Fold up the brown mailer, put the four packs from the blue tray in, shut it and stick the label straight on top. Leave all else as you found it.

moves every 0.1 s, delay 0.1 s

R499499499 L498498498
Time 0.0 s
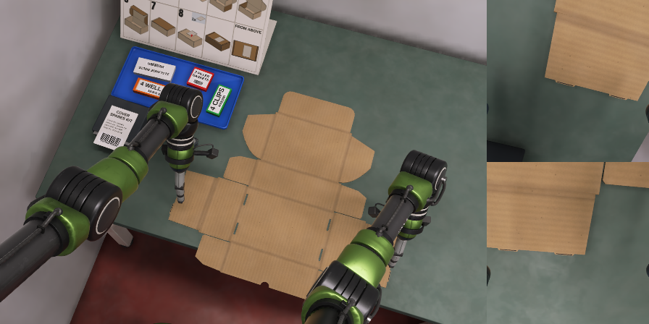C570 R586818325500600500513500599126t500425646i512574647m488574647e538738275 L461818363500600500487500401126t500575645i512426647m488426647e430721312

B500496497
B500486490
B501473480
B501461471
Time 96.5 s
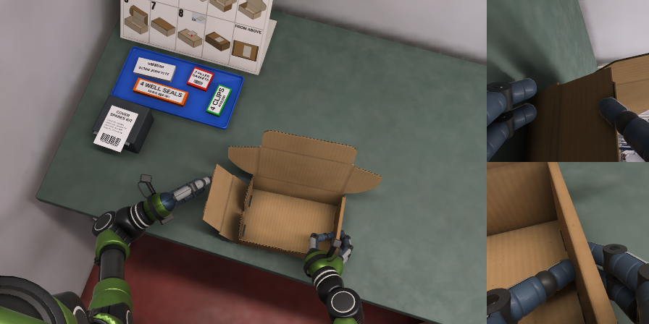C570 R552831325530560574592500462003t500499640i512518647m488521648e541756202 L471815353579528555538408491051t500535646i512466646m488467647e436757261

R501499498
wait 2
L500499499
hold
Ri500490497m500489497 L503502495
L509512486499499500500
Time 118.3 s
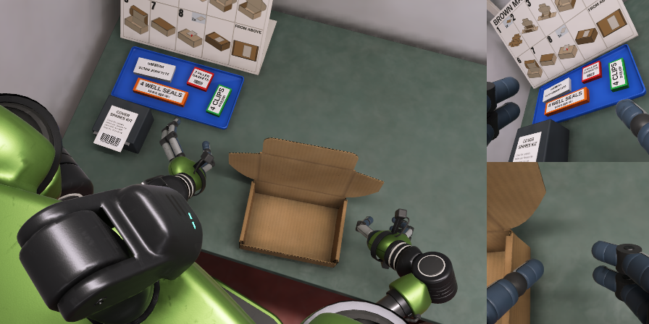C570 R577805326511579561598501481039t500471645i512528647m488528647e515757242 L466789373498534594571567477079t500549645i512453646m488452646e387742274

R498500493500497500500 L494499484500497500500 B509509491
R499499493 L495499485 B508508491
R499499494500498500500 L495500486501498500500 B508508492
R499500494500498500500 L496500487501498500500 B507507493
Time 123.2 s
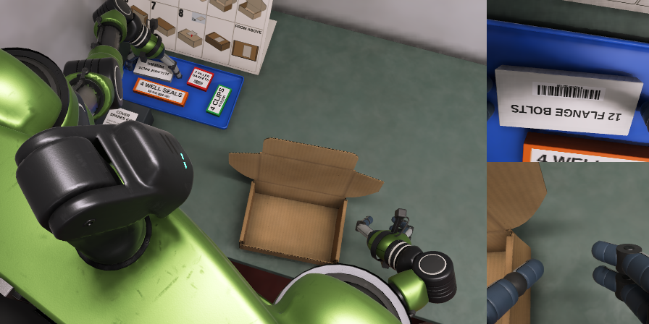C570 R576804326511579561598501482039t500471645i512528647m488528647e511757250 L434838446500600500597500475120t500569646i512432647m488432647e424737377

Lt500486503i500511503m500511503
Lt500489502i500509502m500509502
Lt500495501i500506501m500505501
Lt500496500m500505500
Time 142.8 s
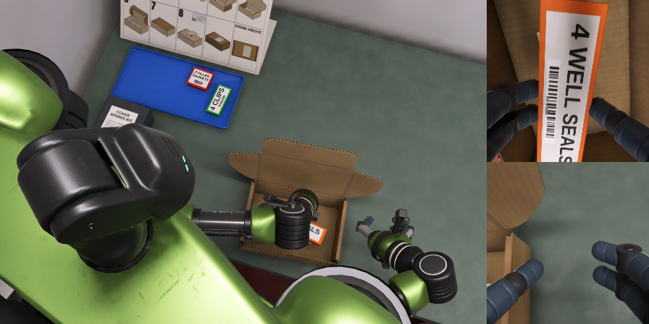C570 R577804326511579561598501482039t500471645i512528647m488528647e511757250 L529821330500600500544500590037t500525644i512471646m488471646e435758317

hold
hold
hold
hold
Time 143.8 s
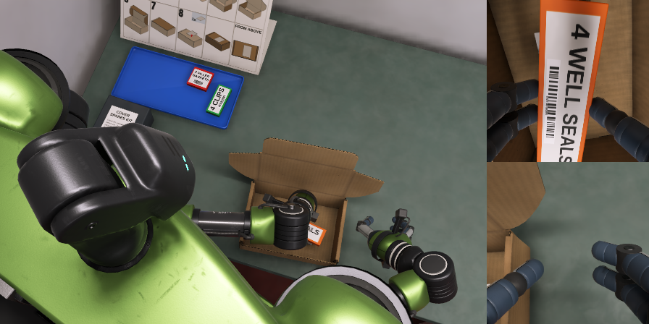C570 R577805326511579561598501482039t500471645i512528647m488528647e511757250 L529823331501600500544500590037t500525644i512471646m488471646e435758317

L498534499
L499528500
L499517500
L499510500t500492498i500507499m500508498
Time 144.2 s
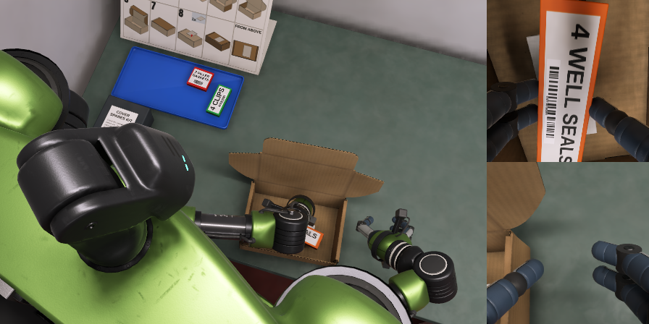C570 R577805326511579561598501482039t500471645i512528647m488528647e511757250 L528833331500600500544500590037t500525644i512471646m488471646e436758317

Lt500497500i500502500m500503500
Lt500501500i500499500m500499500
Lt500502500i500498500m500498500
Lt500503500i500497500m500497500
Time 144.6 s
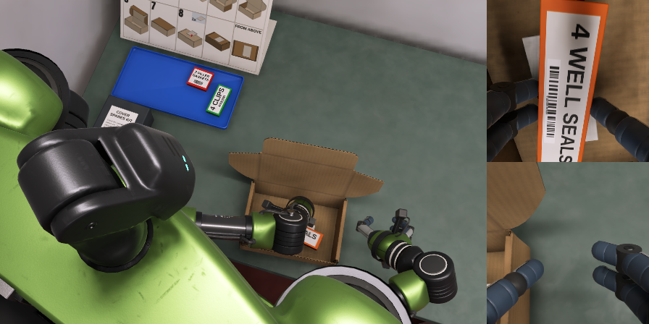C570 R577805326511579561598501482039t500471645i512528647m488528647e511757250 L528834331501600500544500590041t500527645i512469646m488469647e437758317

Lt500504500i500496500m500496500
Lt500508500i500496500m500496500
Li500498500m500498500
Lt500505501
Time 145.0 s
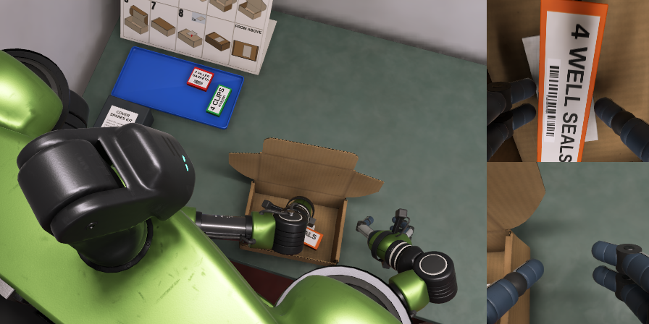C570 R577805326511579561598501482039t500471645i512528647m488528647e511757250 L528834331501600500544500590051t500533645i512465646m488465646e437758317

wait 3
L499499499
L499494499
L499486499t500501500i500499500m500499500
L499473500
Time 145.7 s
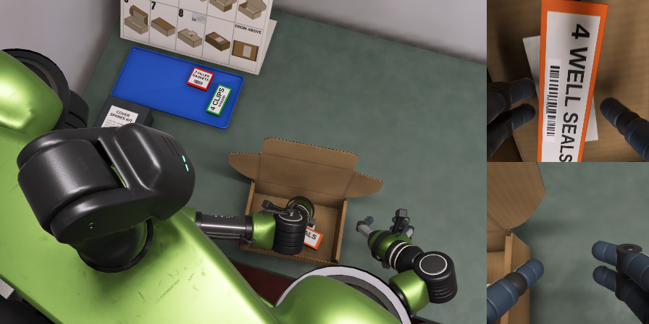C570 R577805326511579561598501482039t500471645i512528647m488528647e511757250 L528833330501600500544500590053t500536646i512465646m488465646e436758317

L499461500
L499452500t500501500m500499500
L499450499
L498457499
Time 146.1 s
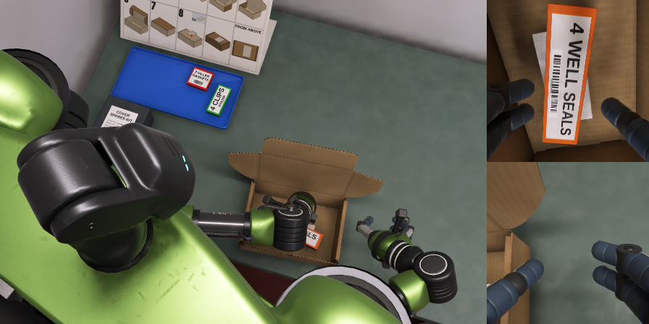C570 R577805326511579561598501482039t500471645i512528647m488528647e511757250 L529821331501600500544499590055t500537646i512465646m488465646e434758317

L494466500t500502500i500498500m500498500
L473476504501496499500
L449483509502491496500t500504500i500496500m500496500
L430487513502486495500t500503500
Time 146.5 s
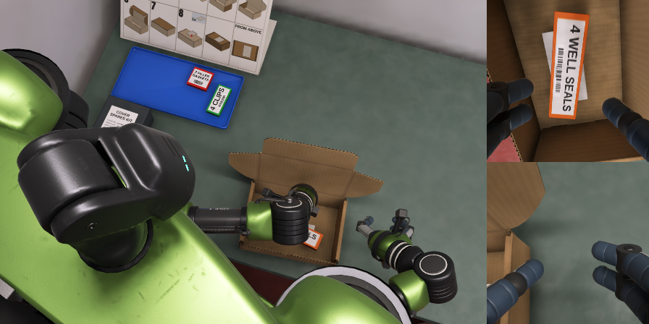C570 R577805326511579561598501482039t500471645i512528647m488528647e511757250 L522809332502600501541498591059t500539646i512463646m488463646e427758318

L422489515502484494500t500504500i500496500m500496500
L421491519501481495500
L423493524501478496500t500504500i500496500m500496500
L430495535500473497500
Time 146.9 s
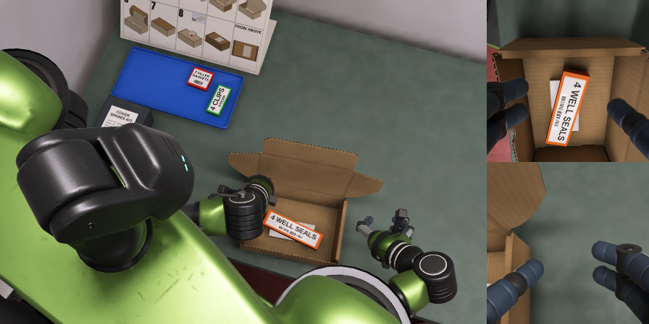C570 R576804326511579561598501482039t500471645i512528647m488528647e511757250 L500806336508600503524495597066t500542646i512459646m488459646e402754317

L439498545499469497500t500504500i500496500m500496500
L450502556499466497500
L460506565499464498500t500503500i500496500m500496500
L469509571499463498500
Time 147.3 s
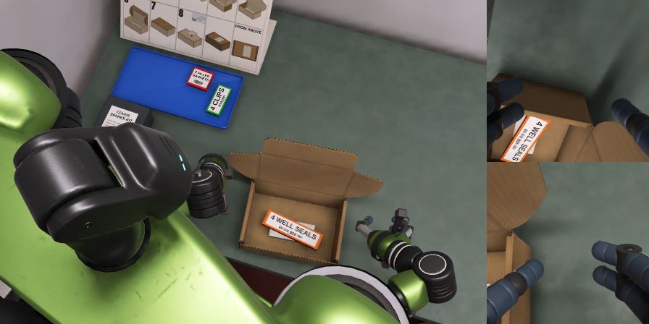C570 R577804326511579561598501482039t500471645i512528647m488528647e511757250 L480806351510599505489496599074t500546646i512456646m488455646e394750305

L476511575499464499500t500503500i500496500m500496500
L482513577499466499500
L486513579500468500500t500504500i500497500m500497500
L489513581500470500500
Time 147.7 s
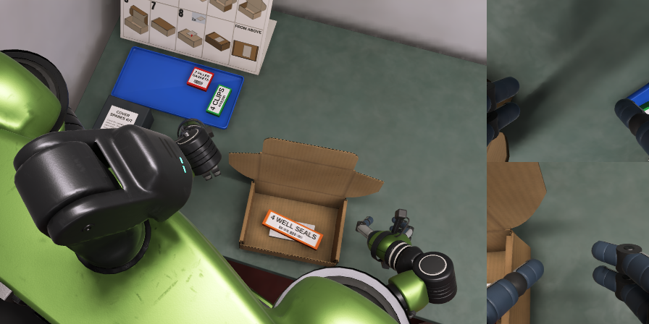C570 R577804326511579561598501482039t500471645i512528647m488528647e511757250 L472810375510599506451499587080t500549646i512452646m488452647e412755301

L491513581500471501500t500503500i500497500m500497500
L493512581499473501500
L494512581498474502500t500503500i500496500m500496500
L495511582497476503500
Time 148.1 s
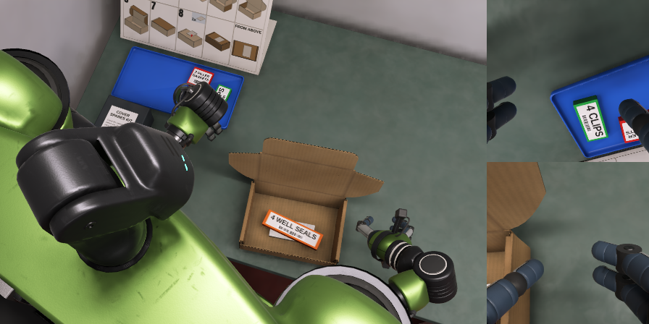C570 R577805326511579561598501482039t500471645i512528647m488528647e511757250 L469814401508599508426501567086t500552646i512449646m488449647e430758317

L495510582496477504500t500504500i500496500m500497500
L495509581495478504500m500498500
L495507576494480504500
L496504554495486503500
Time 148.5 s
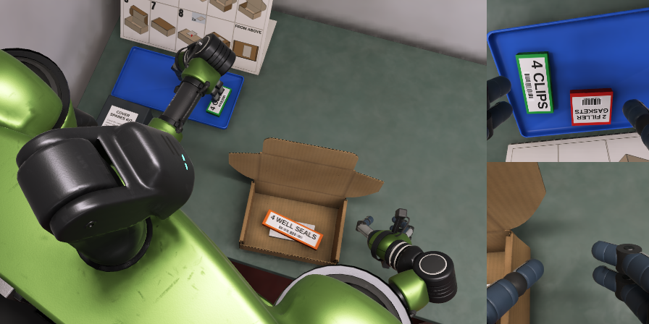C570 R577805326511579561598501482039t500471645i512528647m488528647e511757250 L467819428502600504411501545093t500556646i512445647m488446647e444753345

L497500529
hold
L499498501501499500500
hold
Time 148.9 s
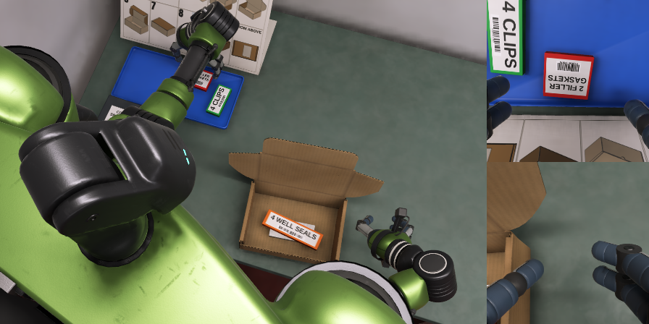C570 R577805327511579561598501482039t500471645i512528647m488528647e511757250 L466819439500600500407500537094t500556646i512445647m488446647e447749354

hold
hold
hold
hold
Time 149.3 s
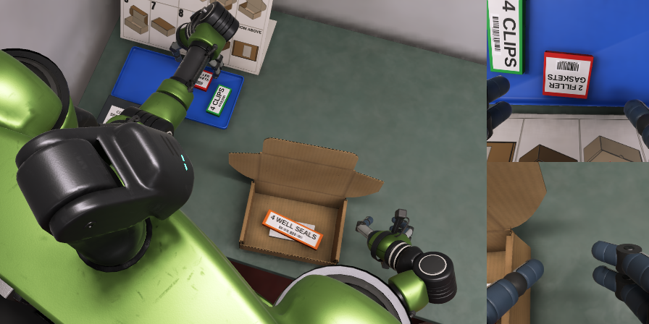C570 R577805326511579561598501482039t500471645i512528647m488528647e511757250 L466819439500600500407500536094t500556646i512445647m488446647e447749355

L500500499
hold
L501500499
hold
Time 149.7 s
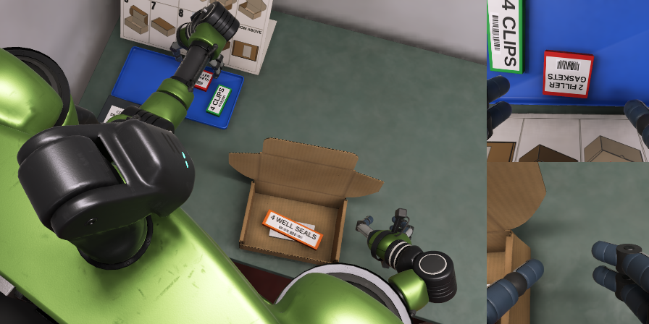C570 R577804326511579561598501482039t500471645i512528647m488528647e511757250 L466819439500600500407500536094t500556646i512445647m488446647e447749355

hold
hold
hold
L499519499t500496500i500505500m500505500
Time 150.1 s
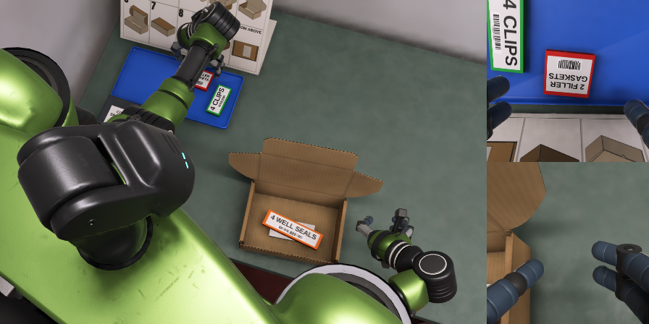C570 R577805326511579561598501482039t500471645i512528647m488528647e511757250 L467820439500600500407500536094t500556646i512445647m488446647e447749355

L500538499t500492500
L500548499499501500500t500490500i500505500m500505500
L500543500t500496500i500505500m500505500
L500531499t500497500i500505500m500505500
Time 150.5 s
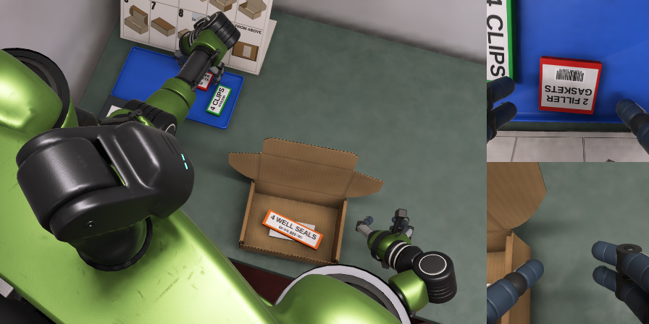C570 R577804326511579561598501482039t500471645i512528647m488528647e511757250 L467833439500600499407500537080t500548646i512450646m488451647e449746359

L499519499t500498500i500502500m500502500
L499509498t500493499i500505500m500505500
Lt500498500i500502500m500502500
Lt500501500m500501500
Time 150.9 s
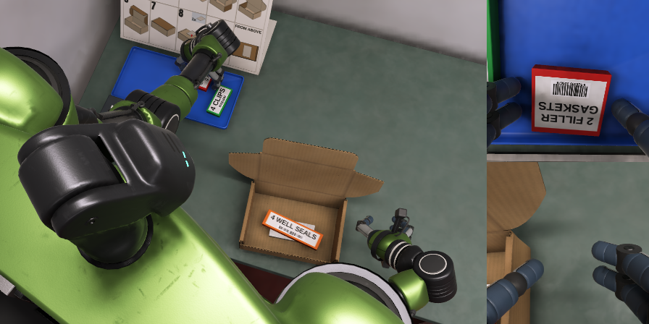C570 R577804326511579561598501482039t500471645i512528647m488528647e511757250 L467838439500600500407500537071t500543645i512455646m488455647e450745361

Lt500501500
Li500502500m500502500
Lt500497500
Lt500493500i500506500m500506500
Lt500488499i500508500m500509500
Lt500486498i500511499m500511499
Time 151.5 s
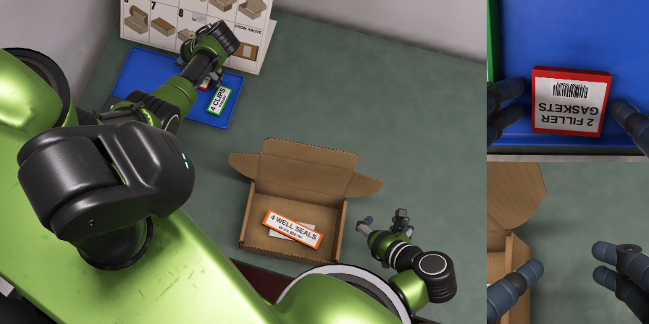C570 R577805326511579561598501482039t500471645i512528647m488528647e511757250 L467838439500600500407500537066t500541645i512458646m488458646e450745361

L500500499t500486498i500512499m500512499
Lt500488498i500513499m500512499
Lt500488498m500512499
hold
L499499500
L499493500
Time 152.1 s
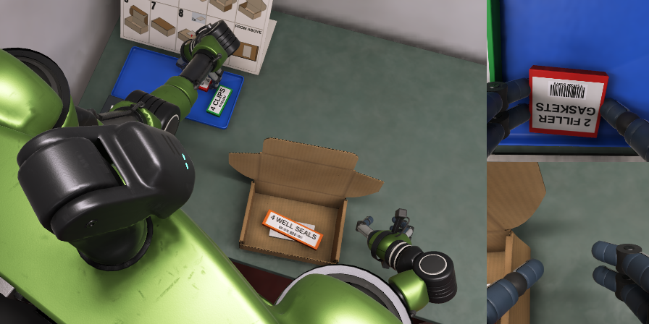C570 R577805326511579561598501482039t500471645i512528647m488528647e511757250 L467838439501600499407501537055t500535645i512463647m488463646e450745362

L499484500
L499470499
L499460499
L499466498
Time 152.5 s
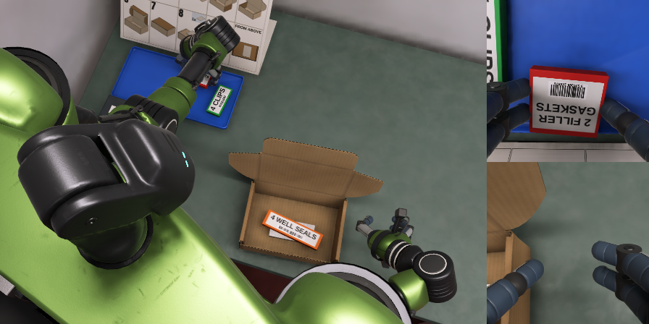C570 R577805326511579561598501482039t500471645i512528647m488528647e511757250 L467830439500600500407500537054t500535645i512463647m488463646e448747358

hold
hold
hold
L500499500
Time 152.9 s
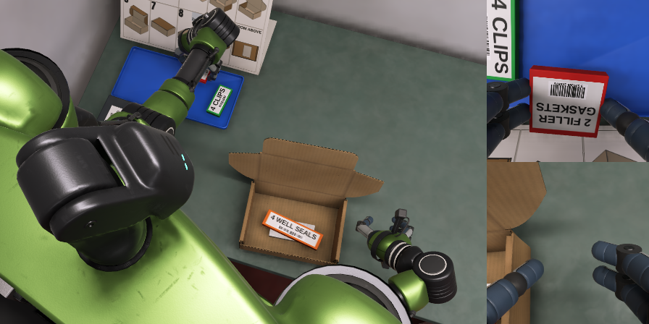C570 R577804326511579561598501482039t500471645i512528647m488528647e511757250 L466825439500600500407500537054t500535645i512463647m488463646e448748356

hold
hold
hold
L499498498
hold
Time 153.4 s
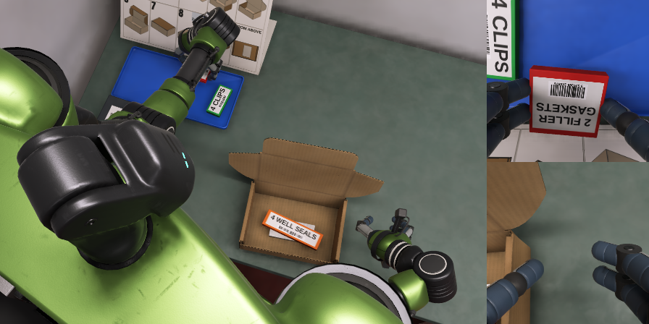C570 R577804326511579561598501482039t500471645i512528647m488528647e511757250 L466825439500600500407500537054t500535645i512463647m488463646e448748356

hold
hold
L499496475504504498500
L498492451508509496500
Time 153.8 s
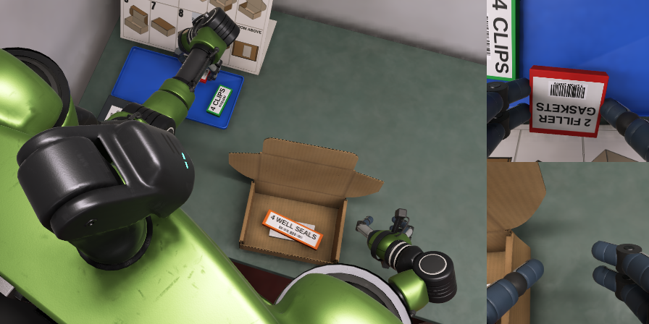C570 R577805326511579561598501482039t500471645i512528647m488528647e511757250 L466825439500600500407500537054t500535645i512463647m488463646e447749354

L496489428509513495500
L496484420508516495500
L498483417506518496500
L500482417503520497500
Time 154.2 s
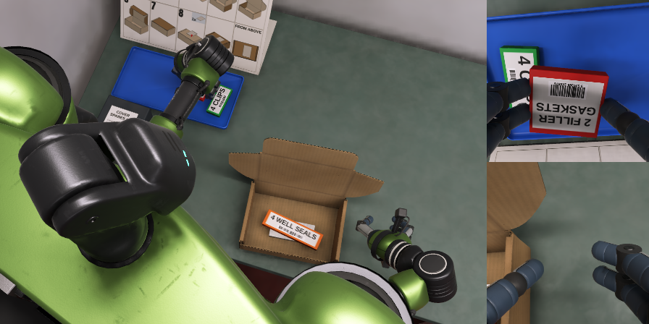C570 R577804326511579561598501482039t500471645i512528647m488528647e511757250 L466821417506599509414501550054t500535645i512463647m488463646e434758325

L501482418501523498500
L502482419500525499500
L504482419499527500500
L506482419499530501500
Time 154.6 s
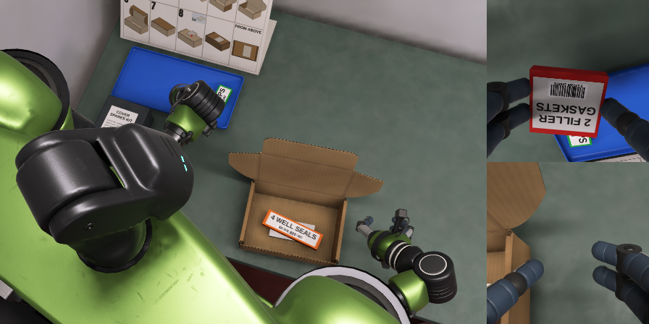C570 R577805326511579561598501482039t500471645i512528647m488528647e511757250 L467816391510599509429501570054t500535645i512463647m488463646e418756304

L512482419498535502500
L519484421498539502500
L527488423499543503500
L534492426499546504500
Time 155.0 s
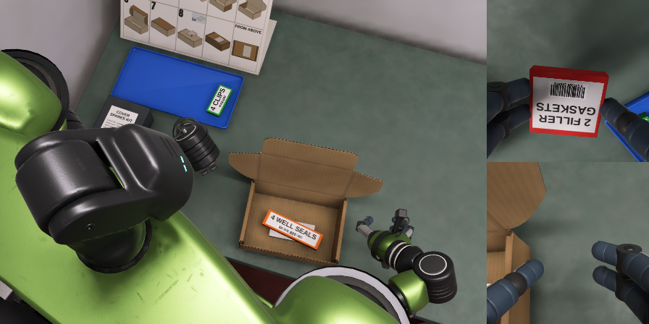C570 R577804326511579561598501482039t500471645i512528647m488528647e511757250 L472810365509599504461500592054t500535645i512463647m488463646e400751300

L541494429500546504500
L547496433501545503500
L556497440501540502500
L563499448501534501500
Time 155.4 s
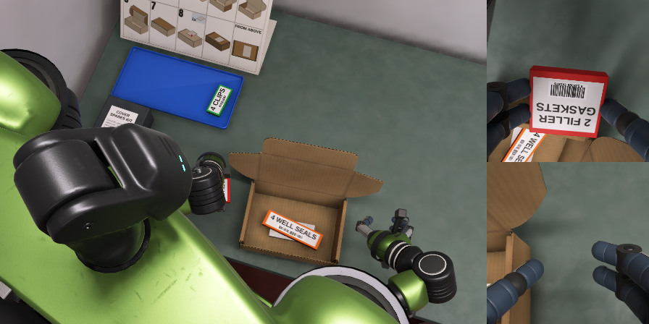C570 R577804326511579561598500482039t500471645i512528647m488528647e511757250 L486808343506600502511498599054t500535645i512463647m488463646e396752315

L572502461500525501500
L577506474499518502500
L581508486498512503500
L581508494499509504500
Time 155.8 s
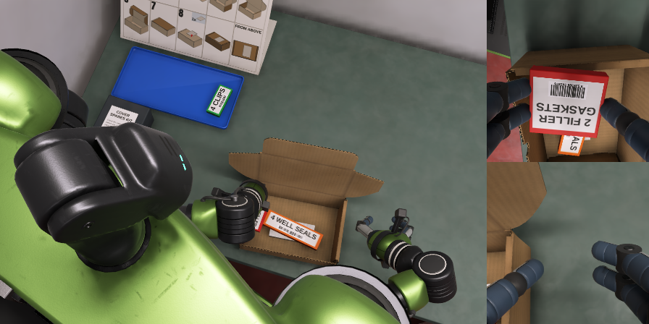C570 R577804326511579561598500482039t500471645i512528647m488528647e511757250 L509809331504600501538498592054t500535645i512463647m488463646e418757318

L561509498
L535512500500503502500
L512528500
L502545500
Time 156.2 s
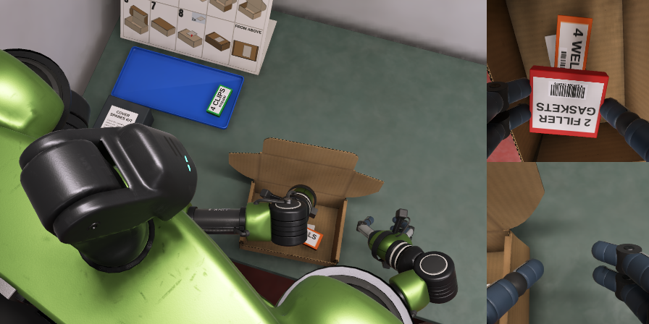C570 R577805326511579561598501482039t500471645i512528647m488528647e511757250 L528813330499600500544500590054t500535645i512463647m488463646e434758317

L498548499
L498538499
L499523499
L499513500t500490499i500510499m500509499
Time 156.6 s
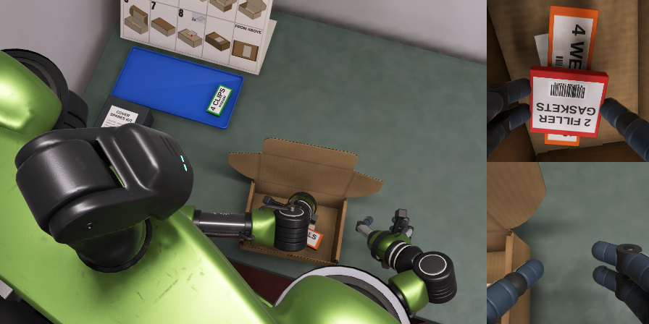C570 R577804326511579561598501482039t500471645i512528647m488528647e511757250 L528827330499600500544500590054t500535645i512463647m488463646e436758317

L499506500t500496500i500504500m500504500
Lt500501500i500499500m500499500
Lt500501500i500498500m500498500
Lt500502500i500497500m500497500
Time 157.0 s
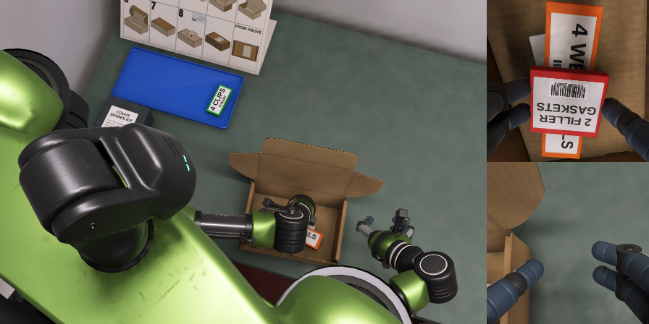C570 R577805326511579561598501482039t500471645i512528647m488528647e511757250 L528830330500600500544500590057t500537645i512462647m488462647e436758317

Lt500503500i500496500m500496500
Lt500508500i500494500m500494500
Li500496500m500496500
hold
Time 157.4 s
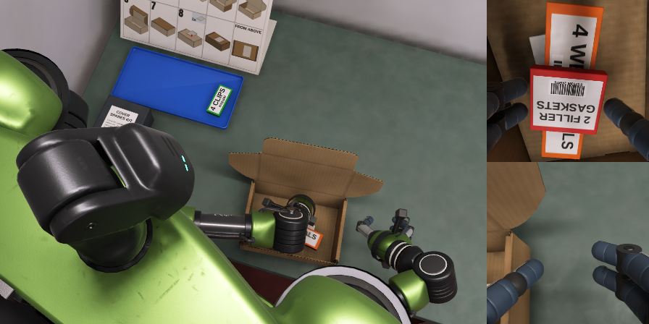C570 R577805326511579561598501482039t500471645i512528647m488528647e511757250 L528830330500600500544500590067t500542645i512457647m488457647e436758317

hold
hold
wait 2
L499495499
L499488499t500501501i500499500m500499500
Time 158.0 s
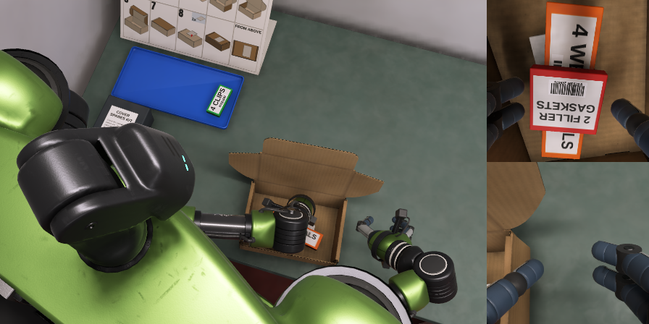C570 R577805326511579561598501482039t500471645i512528647m488528647e511757250 L528830330500600500544500590071t500545645i512456647m488456647e436758317

L499468499
L499448500t500501500
L499445500m500499500
L497455500
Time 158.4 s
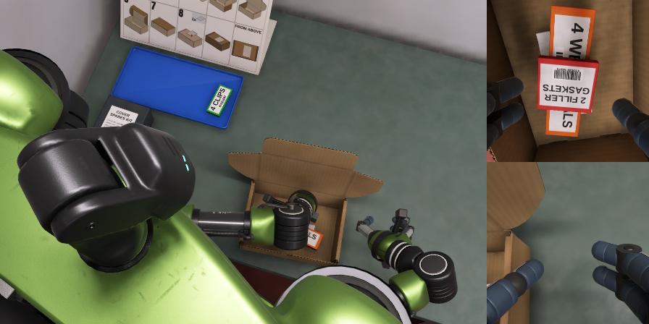C570 R577805326511579561598501482039t500471645i512528647m488528647e511757250 L528816330500600500544500590073t500546646i512456647m488456647e434758317

L476472503499494499500
L450484508499487497500
L428491513498480496500
L417493516498477496500
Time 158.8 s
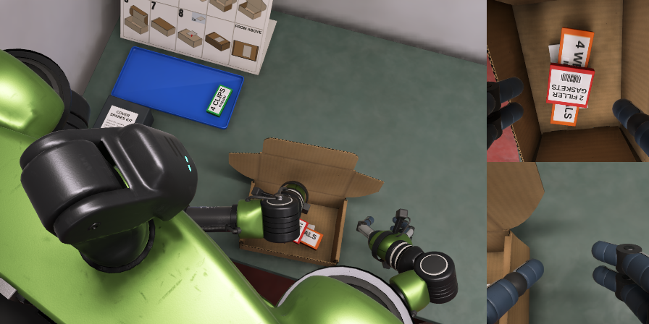C570 R577805326511579561598501482039t500471645i512528647m488528647e511757250 L517809332503600499534500594074t500546645i512456647m488455647e422758318

L416495521497473497500
L418496527497470498500
L427499539498466499500
L437502551499463500500
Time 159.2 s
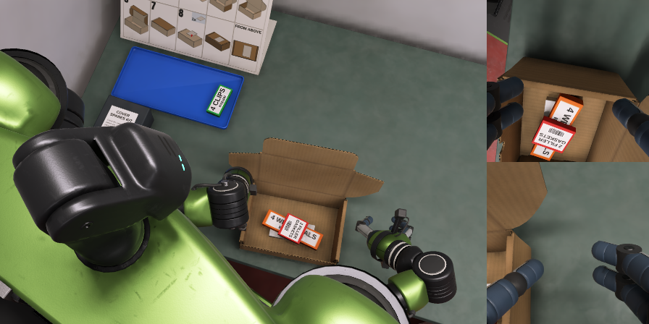C570 R576804326511579561598501482039t500471645i512528647m488528647e511757250 L490808341507600497502503600074t500546645i512456647m488455647e400753314

L449506563500462500500
L459508571500461500500
L468511576500461500500
L477512581500462500500
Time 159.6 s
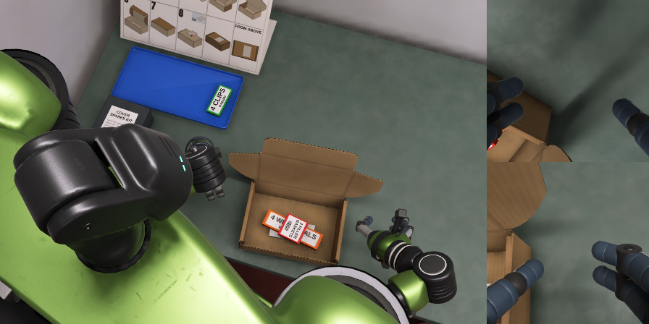C570 R577804326511579561598501482039t500471645i512528647m488528647e511757250 L474810362509600499459505591074t500546645i512456647m488455647e404753301

L488513584500464501500
L498514585501466502500
L508514585500468503500
L515514585500469504500
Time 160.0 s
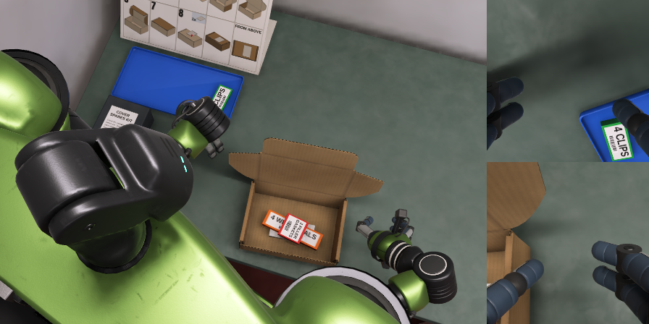C570 R577804326511579561598501482039t500471645i512528647m488528647e511757250 L472815389508600501427505568074t500546645i512456647m488455647e424758311

L520512585499471506500
L520511583498473507500
L515507562498481506500
L508502535499489503500
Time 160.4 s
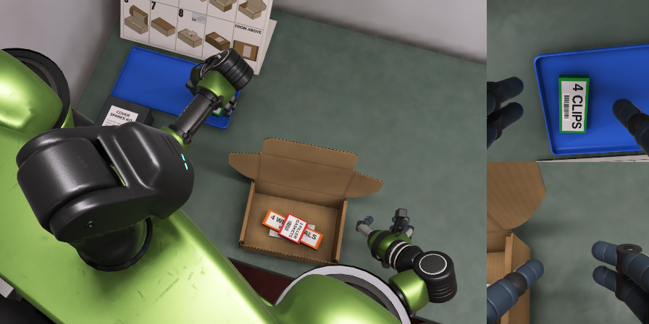C570 R577805326511579561598501482039t500471645i512528647m488528647e511757250 L478819416501600500410501543074t500546645i512456647m488455647e444755337

L502500512
hold
hold
hold
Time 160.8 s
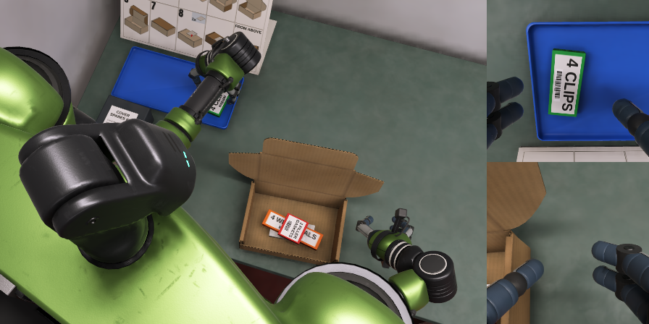C570 R576804326511579561598501482039t500471645i512528647m488528647e511757250 L478819419500600500408500539074t500546645i512456647m488455647e446754341

hold
hold
L501500501
L501500501
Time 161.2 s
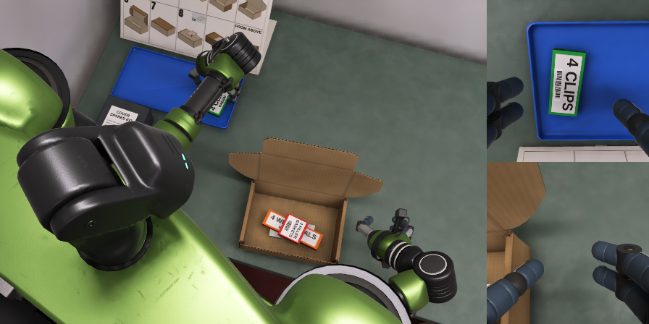C570 R577805326511579561598501482039t500471645i512528647m488528647e511757250 L479820419500600500408500539074t500546645i512456647m488455647e446754341

L500500500
hold
hold
hold
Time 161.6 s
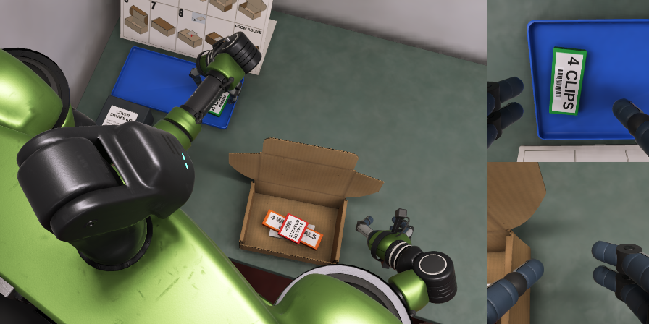C570 R577804326511579561598501482039t500471645i512528647m488528647e511757250 L479820419500600500408500539074t500546645i512456647m488455647e446753341

L500519499t500493500i500506500m500507500
L501537499500501500500t500488500i500512500m500512500
L501548499t500488500i500512500m500512500
L500544499t500497500i500502500m500502500
